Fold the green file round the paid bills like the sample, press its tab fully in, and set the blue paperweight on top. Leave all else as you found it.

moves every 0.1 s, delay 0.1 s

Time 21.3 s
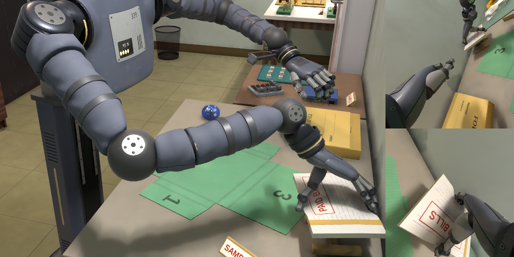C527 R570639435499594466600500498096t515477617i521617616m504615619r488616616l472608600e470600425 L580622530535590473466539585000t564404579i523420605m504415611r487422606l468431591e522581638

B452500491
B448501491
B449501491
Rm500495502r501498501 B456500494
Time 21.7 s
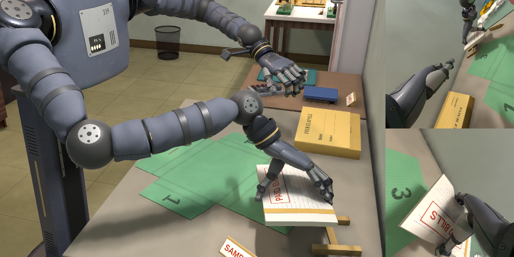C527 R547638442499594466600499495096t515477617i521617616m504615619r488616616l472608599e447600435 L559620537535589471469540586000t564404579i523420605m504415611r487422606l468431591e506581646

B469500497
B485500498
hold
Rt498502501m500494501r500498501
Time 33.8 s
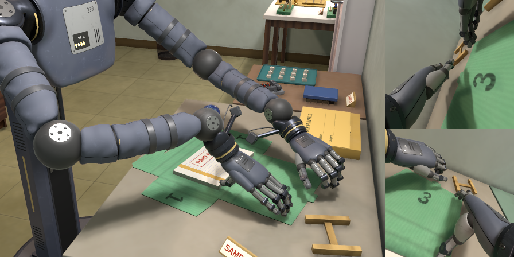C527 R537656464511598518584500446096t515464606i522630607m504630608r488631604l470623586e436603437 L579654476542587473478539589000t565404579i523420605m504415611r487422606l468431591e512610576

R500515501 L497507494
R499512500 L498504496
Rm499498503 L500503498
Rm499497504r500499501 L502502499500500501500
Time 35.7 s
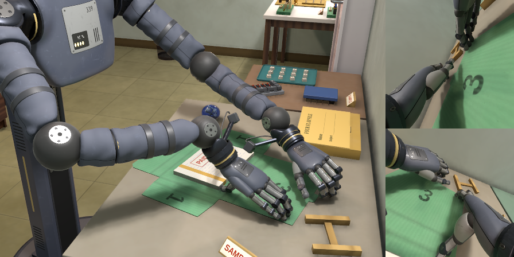C527 R537657464514598516584497446096t516463606i522630607m504632607r487630605l470624585e436604437 L578659474542587473477539589000t565404579i523420605m504415611r487422606l468431591e510611573

Rt499502502m498493505 L498504501
L496503503
Rm498492505 L496502503
L498501503
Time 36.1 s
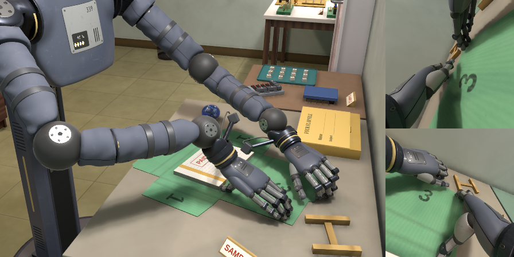C527 R537657464514598516584497446096t515463605i522630607m504632607r488631604l470624585e436604437 L576660475542587473477539589000t565404579i523418605m504415611r487422606l468431591e509613575

Rm498492506 L498501501
Rt500503503 L499500500
L499498499i501504499
Rm499491506 L499498499
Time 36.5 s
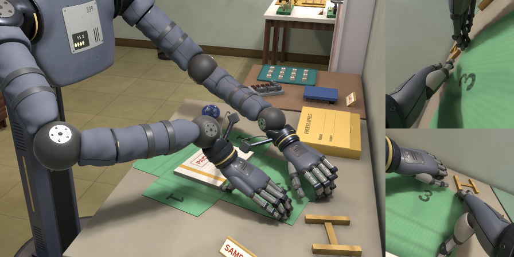C527 R537657464515598516584496446096t515463606i522630607m504631608r488631604l470624585e436604437 L576659476542587473476539589000t565404579i523417606m504415611r487422606l468431591e509613576

L498499500i501505498
L496499501
L494501502i500506497
L493504503
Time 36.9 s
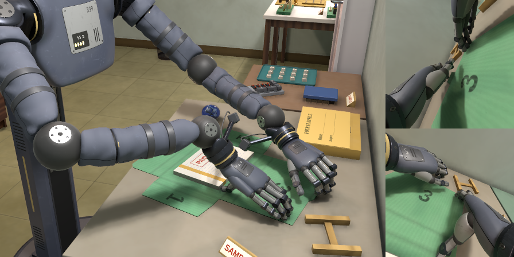C527 R537657464515598516584496446096t515463606i522630607m504631608r488631604l470624585e436604437 L575657476542586473476540589000t565404579i522417605m504415611r487422606l468431591e508614577

L493507504i501507498
L493510504
Rm498490505 L496511503i501506500
hold
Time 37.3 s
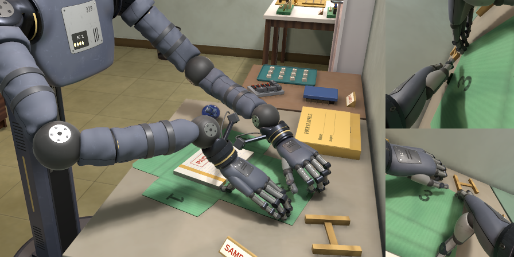C527 R537657464514598516584496446096t515463606i522630607m504632608r488631604l470624585e436604437 L571658477542586472477540589000t565404579i523422603m504415611r487422606l468431591e507616579

hold
Rt499504503m498489506 L503501500i500500502
L503491500i500498502
L506484501i500497502
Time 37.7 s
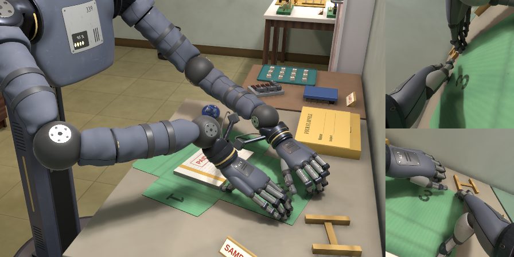C527 R537657464514598516584496446096t515463606i522630607m504631607r488631604l470624585e436604437 L572657478542587473477539589000t565404579i524423604m504415611r487422606l468431591e507616580

L516487505i500497501
Rt499504504 L523496509i499497500
L522507511
L516512509
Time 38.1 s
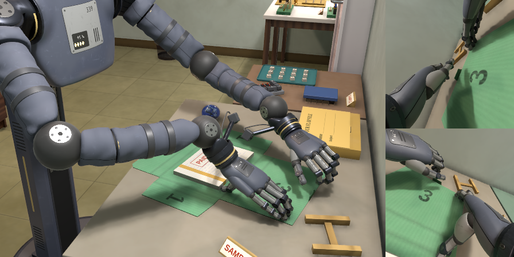C527 R537657464514598516584497446096t515463606i522630607m504631607r488631604l470624585e436604437 L579654482542587473477539589000t565404579i523420605m504415611r487422606l468431591e511611582

Rm498488507 L509508504
L503504501
hold
hold
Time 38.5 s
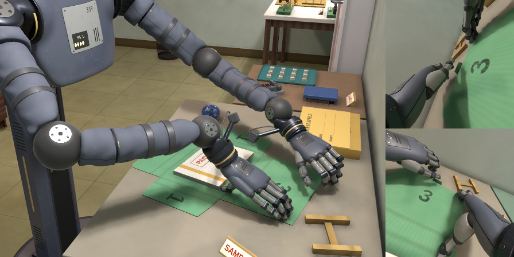C527 R537657464514598516584497446096t515463606i522630607m504631608r488631604l470624585e436604437 L581656483542587473477539589000t565404579i523419605m504415611r487422606l468431591e512610582

R498498500
R497485501t500504503
R493479509t500501500 L501501499
R487480519t501498498m501504498
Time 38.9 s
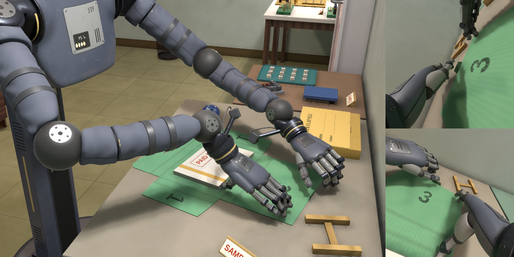C527 R536652466512598517584499445096t515467609i522630607m502620614r488631604l470624585e436602436 L582657483542587473477539589000t565404579i523419605m504415611r487422606l468431591e512610582

R479489529t500497498m502509495
R474497537t500498498m502509494e496506502
R472501540
R472501540
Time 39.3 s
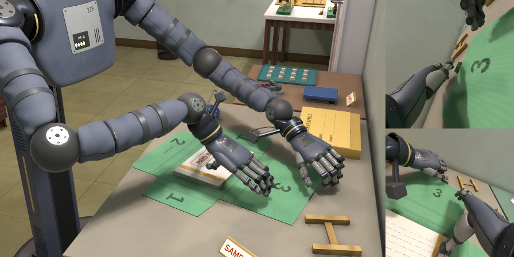C527 R525649481512598517584500445096t515464606i522630607m504629608r488631604l470624585e434605437 L581657483542587473477539589000t565404579i523419605m504415611r487422606l468431591e512610582

R471501540m500501500
R472501539500499500500e501510511
R477506533
R484511524
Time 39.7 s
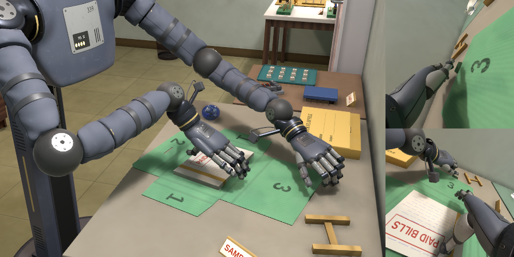C527 R514650498512598517584499446096t515464606i522630607m504630608r488631604l470624585e434610442 L581657483542587473477539589000t565404579i523419605m504415611r487422606l468431591e512610582

R491517513
R497520504
R500520500
R500515499
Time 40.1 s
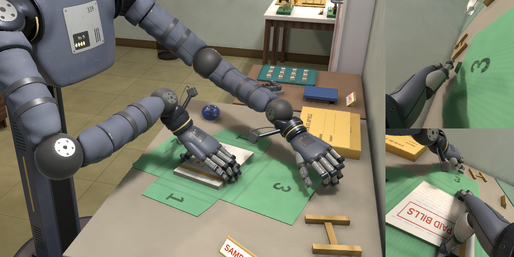C527 R512657501513598517584498446096t515464606i522630607m505632607r488631604l470624585e432614445 L581657483542587473477539589000t565404579i523419605m504415611r487422606l468431591e512610582

R499513500
Rm499498502r499500500
Rt500501501
Rm499497503
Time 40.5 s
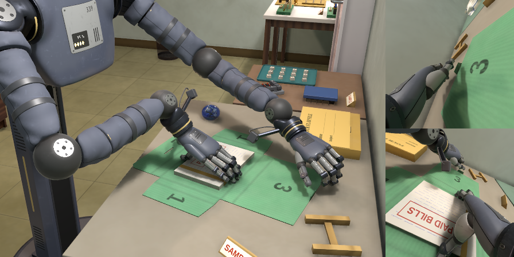C527 R512657501513598517584498446096t515463605i522630607m504632606r488631604l470624585e432614445 L581656483542587473477539589000t565404579i523419605m504415611r487422606l468431591e512610582

hold
Rt500501501m499496503 L501506500
Rm499496504 L501511501501500501500
Rt500501501 L501511501
Rm499495505 L500508501
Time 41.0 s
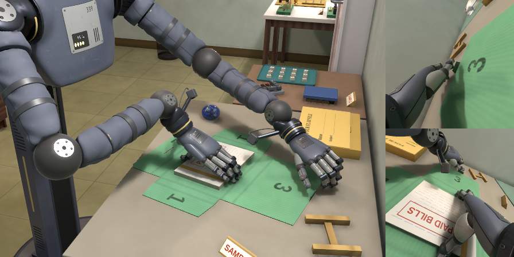C527 R512657501513598517584498446096t515463606i522630607m504632606r487631604l470624585e432614445 L581659483541587474477538589000t565404579i523419605m504415611r487422606l468431591e512610581

Rt500501501 L498505502
Rr500500501 L496503503
Rm499494505 L495502504i501501500
L496502504
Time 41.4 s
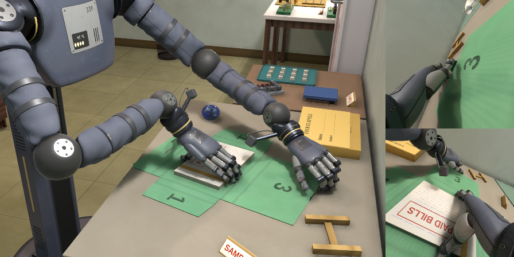C527 R512657501514598517584498446096t515463606i522630607m504632607r487631605l470624585e432614445 L579660484541587473477538589000t565404579i523419605m504415611r487422606l468431591e511612583

hold
R499513499501500503500m499493505r500500499 L499502500
L499501499i500503500
Rr500500499 L499499499i500504499
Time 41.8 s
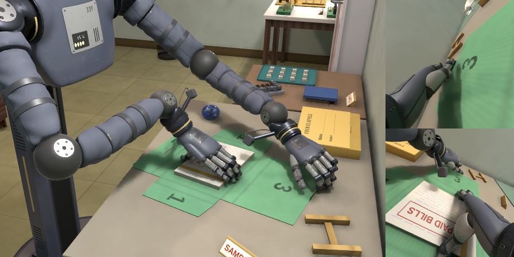C527 R512657501513598516584497446096t515463606i522630607m504632607r487631605l470624585e432614445 L578660485542587474476538589000t565404579i523417606m504415611r487422606l468431591e510613584

L500495499
Rm498493505 L499491500i501505498
Rm498492505 L498484501
L496477502
